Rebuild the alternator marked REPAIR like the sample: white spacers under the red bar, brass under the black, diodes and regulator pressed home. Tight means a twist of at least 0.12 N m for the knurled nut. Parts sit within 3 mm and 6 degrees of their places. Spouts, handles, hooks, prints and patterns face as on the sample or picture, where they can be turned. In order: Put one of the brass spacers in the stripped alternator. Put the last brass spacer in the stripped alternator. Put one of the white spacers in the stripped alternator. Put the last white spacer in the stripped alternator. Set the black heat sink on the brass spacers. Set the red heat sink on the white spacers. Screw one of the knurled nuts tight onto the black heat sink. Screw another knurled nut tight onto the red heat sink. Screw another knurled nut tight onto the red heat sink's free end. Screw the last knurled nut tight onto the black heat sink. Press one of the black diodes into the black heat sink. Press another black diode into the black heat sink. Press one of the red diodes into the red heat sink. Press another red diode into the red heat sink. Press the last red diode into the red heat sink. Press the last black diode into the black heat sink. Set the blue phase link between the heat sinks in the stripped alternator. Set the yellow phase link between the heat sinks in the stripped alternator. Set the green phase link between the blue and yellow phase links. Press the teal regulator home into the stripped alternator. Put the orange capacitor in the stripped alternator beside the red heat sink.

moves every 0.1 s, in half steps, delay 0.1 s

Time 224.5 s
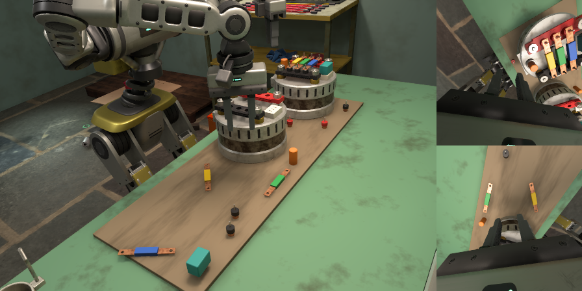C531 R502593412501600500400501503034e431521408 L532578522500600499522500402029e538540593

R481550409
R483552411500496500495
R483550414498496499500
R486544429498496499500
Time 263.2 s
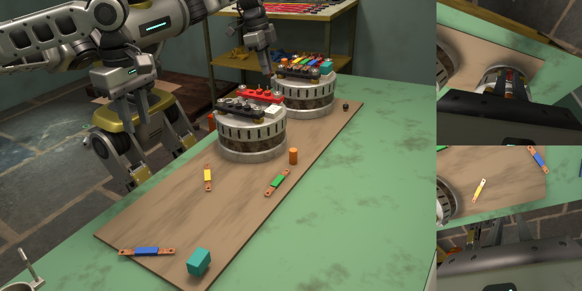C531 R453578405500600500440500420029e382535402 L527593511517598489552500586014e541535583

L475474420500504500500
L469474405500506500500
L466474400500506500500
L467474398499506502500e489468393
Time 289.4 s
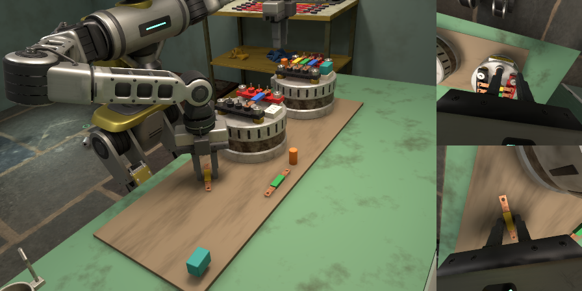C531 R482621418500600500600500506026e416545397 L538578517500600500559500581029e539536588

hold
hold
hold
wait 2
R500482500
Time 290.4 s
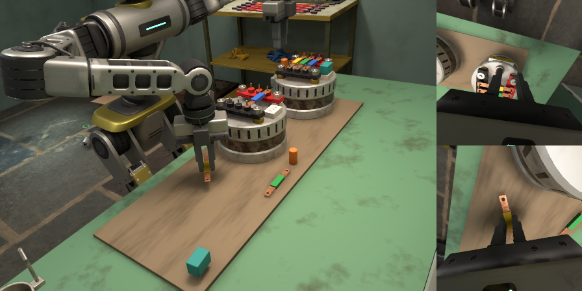C531 R483610420499600500600501500014e416540398 L538578517500600500559500581029e539536588

R517400524500532500500e515452513
R521404531500532500500e523452516
R525410539500532500500e530452520
R533426551500532500500
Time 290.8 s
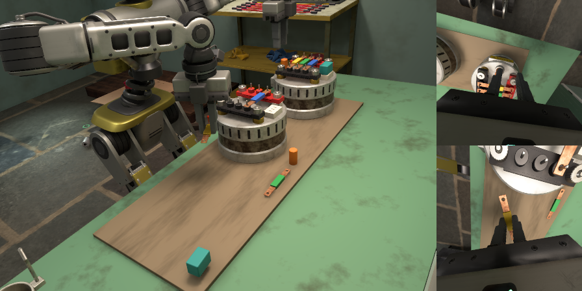C531 R487589426500600500597500477014e420529401 L538578517500600500559500581029e539536588

R541444560500530500500
R550468572500530500500
R555488581500532500500
R553500580500530500500e571480543
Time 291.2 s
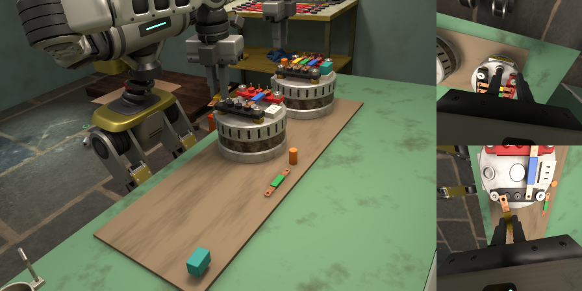C531 R498578442499600500588501452014e434523408 L538578517500600500559499581029e539536588

R547506572501526498500e561484542
R532512549501518498500
R518518525
R506514508
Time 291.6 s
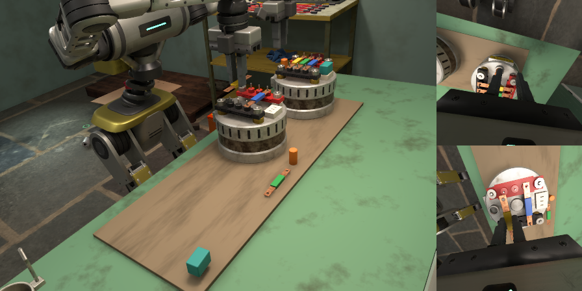C531 R505580453499600500580501441014e444521415 L538578517500600500559500581029e539536588

R502506501
hold
hold
R500510500
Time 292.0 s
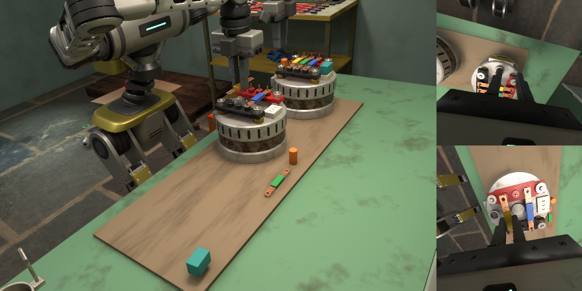C531 R505582454500600500581500441014e444521415 L538578517500600500559500581029e539536588

R500520500
R500526500498502499500
R500526500
R500516500500500500500
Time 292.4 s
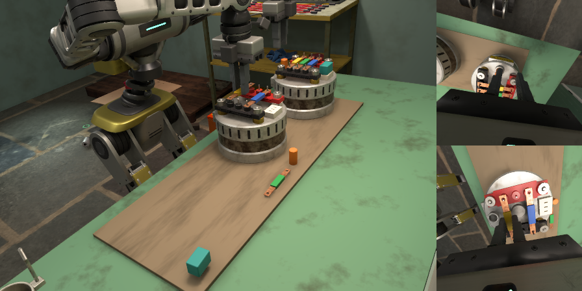C531 R505587454500600500580500440014e445523414 L538578517500600500559500581029e539536588

hold
R500500500
hold
R500500500500500500510
R500500500500500500506
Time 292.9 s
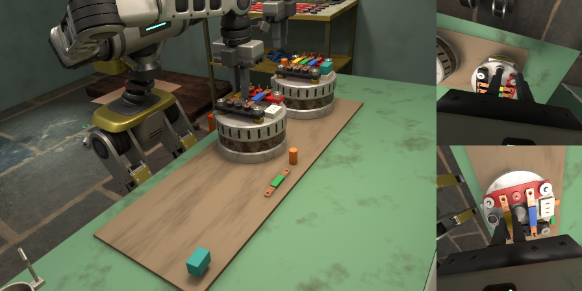C531 R505587454500600500580500440016e445524414 L538578517500600500559500581029e539536588

hold
hold
R500496500
R500480500
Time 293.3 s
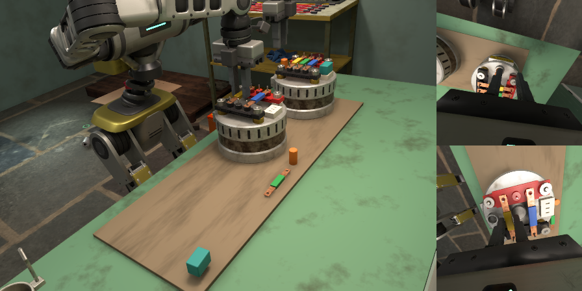C531 R505586454500600500580500440020e445524414 L538578517500600500559500581029e539536588

R501464498500502500500
R505456488500510500503
R509458474500520500507
R518472447500538500500
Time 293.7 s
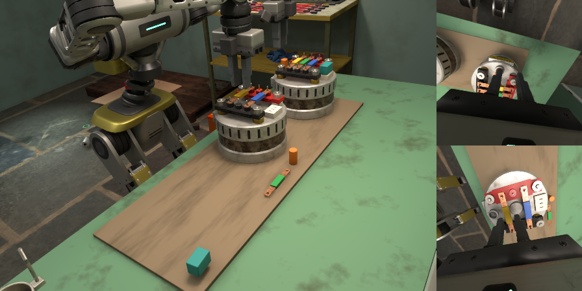C531 R506578451500600500575500434027e444521415 L538578517500600500559500581029e539536588

R525488422500552500506
R530498406500562500500
R533502400500566500505e501504498
R532510404500564500500
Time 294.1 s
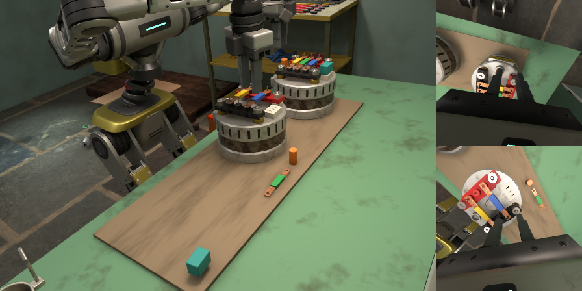C531 R513577432500600501540501408038e443522414 L538578517500600500559500581029e539536588

R530520413500560500505
R523544431497558500500
R518568447497558500506
R515588460500560500500
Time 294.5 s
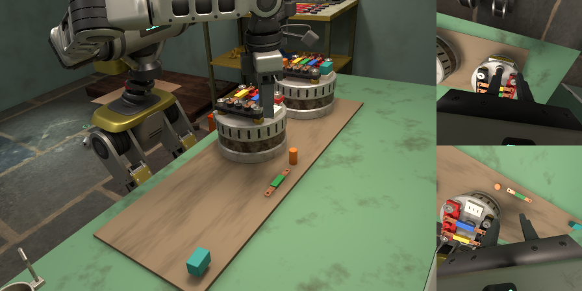C531 R518588415499600500490500400049e446527413 L538578517500600500559500581029e539536588

R512598466500564500506
R510600469498566499500
R510596472498562499500
R506574479498540499500
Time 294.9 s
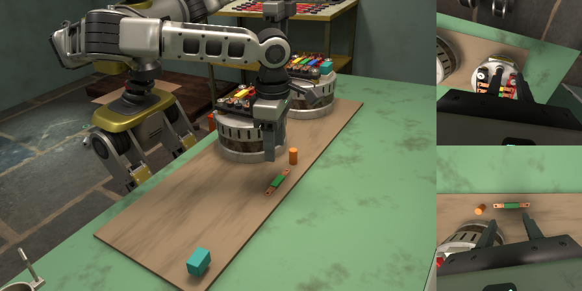C531 R520609409499600500447500415055e450537412 L538578517500600500559500581029e539536588

R503548490500518500500
R503522497500506500500
R500508500
hold
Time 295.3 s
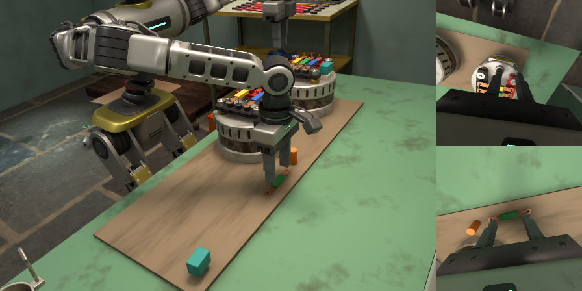C531 R521614408499600500443500418055e451541413 L538578517500600500559500581029e539536588

hold
hold
hold
R502510501
R502522501500500497500
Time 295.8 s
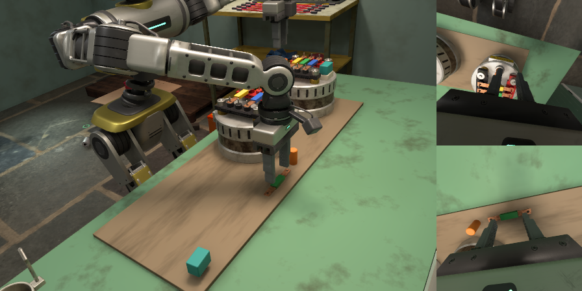C531 R521615408500600500443500418055e451541413 L538578517500600500559500581029e539536588

R499528502
R498522499
R500514500
hold
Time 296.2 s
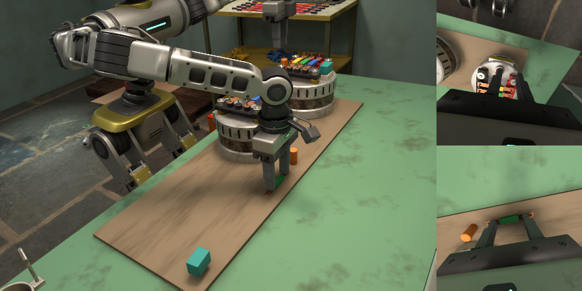C531 R521619408501600500443500418055e451544412 L538578517500600500559500581029e539536588

hold
R500500500500500500482
hold
hold
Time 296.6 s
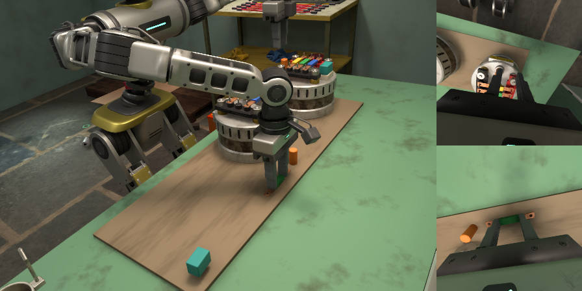C531 R521619408501600500443500418042e451544412 L538578517500600500559500581029e539536588

hold
R500500500500500500493
R500500500500500500504
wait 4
R500480503
R498456509e496466502
R494428523
R490410538502502501500
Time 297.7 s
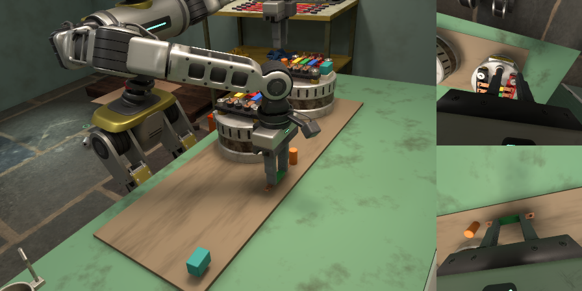C531 R520613410501600500443500418042e450537412 L538578517500600500559500581029e539536588

R488402547
R488402550
R486406555500502500500
R484414564
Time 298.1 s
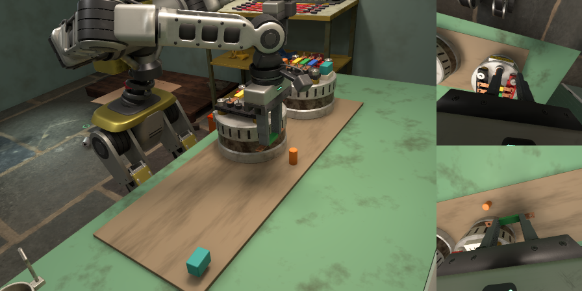C531 R518592420501600500442500418042e446525414 L538578517500600500559500581029e539536588

R482436576
R480458587
R478476593502502501500
R476486592
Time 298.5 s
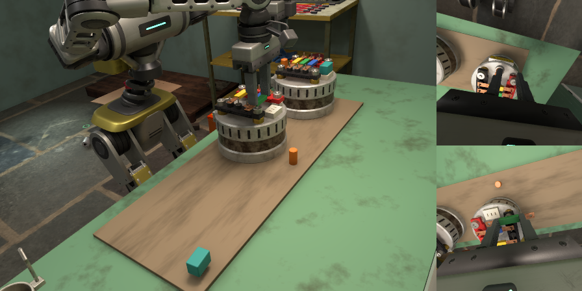C531 R513579440501600500441501419042e444517417 L538578517500600500559500581029e539536588

R481502570e505478519
R490512544500500500500e507488514
R496510517
hold
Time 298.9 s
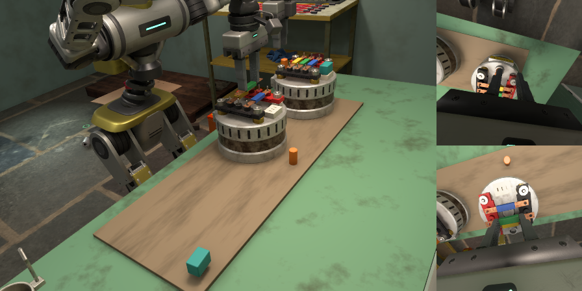C531 R510580450501600500441500419042e445514420 L538578517500600500559500581029e539536588

hold
hold
R500508500
R502516501
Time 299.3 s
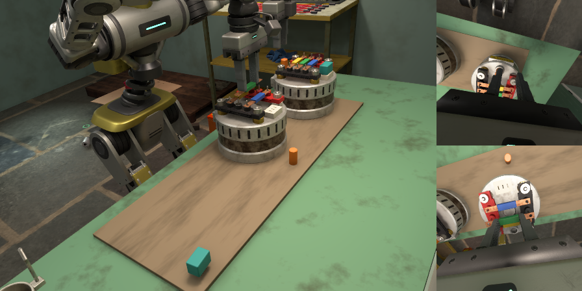C531 R510581450501600500441501419042e445514419 L538578517500600500559500581029e539536588

R502518501
R500516500
R500518500
R500518500
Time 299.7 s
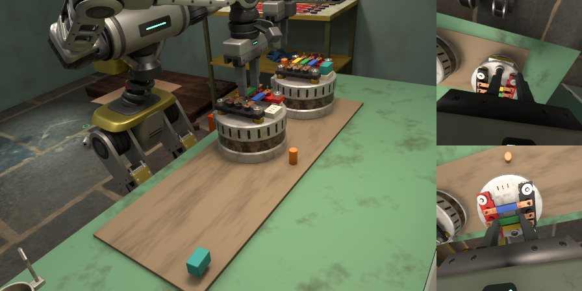C531 R510585450501600500441500419042e446516419 L538578517500600500559500581029e539536588

hold
R500502500
R500500500
hold
R500500500499502502510
R500500500499502502507
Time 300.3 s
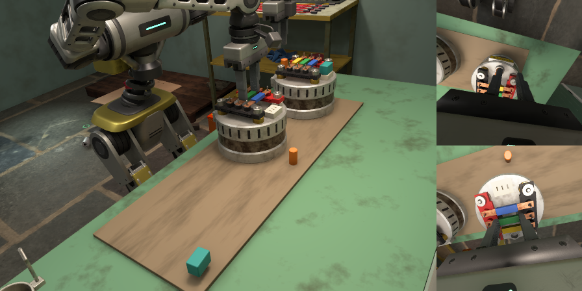C531 R510586450500600500440500420050e446517419 L538578517500600500559500581029e539536588

R500500500500500500500
hold
R500498500
R500484497502498501500
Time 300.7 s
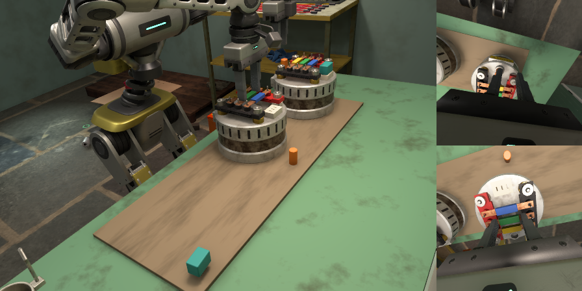C531 R510586450500600500440500420049e446516419 L538578517500600500559500581029e539536588

R498470490500494500500
R490474468500484500500
R483484445500474500497
R476494418500462500500
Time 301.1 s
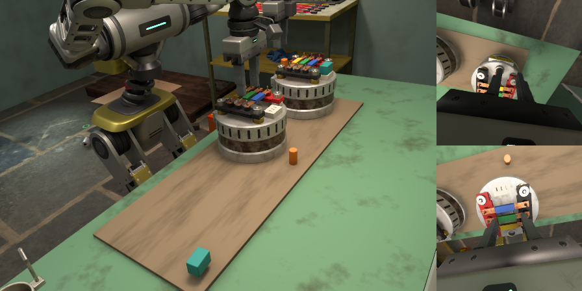C531 R509581446500600500447500415048e442516416 L538578517500600500559500581029e539536588

R471502403500454500500
R468512397500450500500
R468520397500448500497
R469528399499448502500e457528470
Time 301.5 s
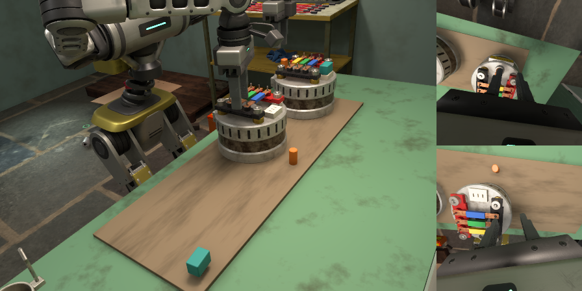C531 R503582425500600501479501402043e431523407 L538578517500600500559500581029e539536588

R470534401497448500500e461528475
R470536401498448499500e465532476 L500500500
R470536401500448500497
R470536401500448500500
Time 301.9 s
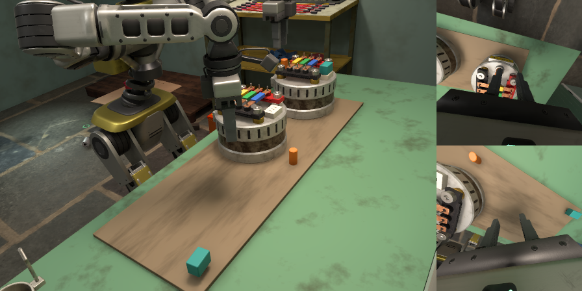C531 R496589403500600500518500402040e423530402 L538578517500600500559500581029e539536588

R470536401500448500500
R470534401500448500500
R470534401497448500500
R470536401497448500500
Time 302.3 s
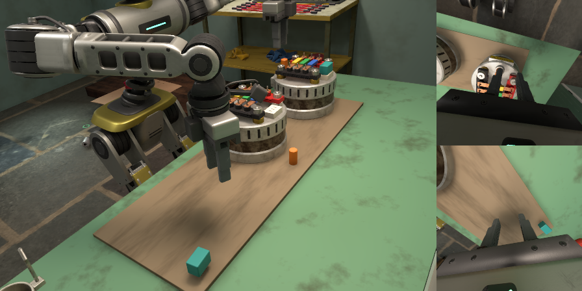C531 R489598378500600500557501418040e420537399 L538578517500600500559500581029e539536588

R470536401498448499496
R471534403500450500500
R473534410500452500500
R482532436498466499500
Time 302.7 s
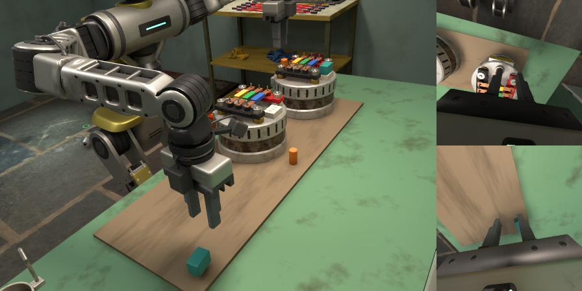C531 R483605360500600501580501441036e424544399 L538578517500600500559500581029e539536588

R489528463498482499500
R498516483
hold
hold
